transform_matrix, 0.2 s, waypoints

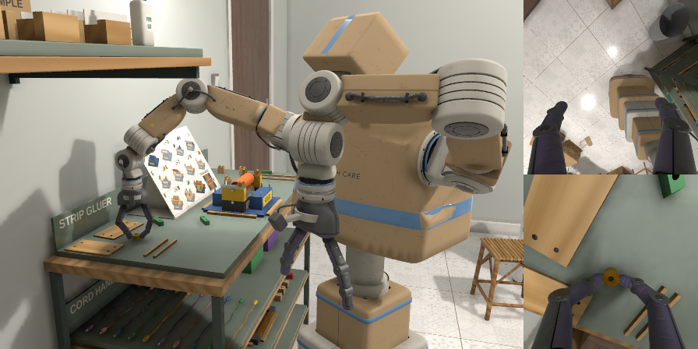R 392 -571 839, 0 0 -100, -88 47 0, 21, tips 0 -19 146, 0 19 146. L 392 219 995, 0 0 -100, 0 -100 0, 126, tips 0 75 146, 0 -74 147. Base. Camera 876 728 1354, -58 -78 -24, -80 60 -1
right matrix: -0.468 -0.884 0.000 0.392 -0.884 0.468 -0.001 -0.571 0.001 -0.001 -1.000 0.839; gripper: 0.021; thumb: 0.000 -0.019 0.146; index: 0.000 0.019 0.146
left matrix: 1.000 0.001 -0.003 0.392 0.001 -1.000 0.000 0.219 -0.003 0.000 -1.000 0.995; gripper: 0.126; thumb: 0.000 0.075 0.146; index: 0.000 -0.074 0.147
base: 0.000 0.000 0.000

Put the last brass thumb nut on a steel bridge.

right matrix: -0.415 -0.910 0.000 0.374 -0.910 0.415 0.000 -0.573 0.000 0.001 -1.000 0.867; gripper: 0.006; thumb: 0.000 -0.011 0.143; index: 0.000 0.007 0.142
left matrix: 1.000 0.001 -0.003 0.391 0.001 -1.000 0.000 0.220 -0.003 0.000 -1.000 0.995
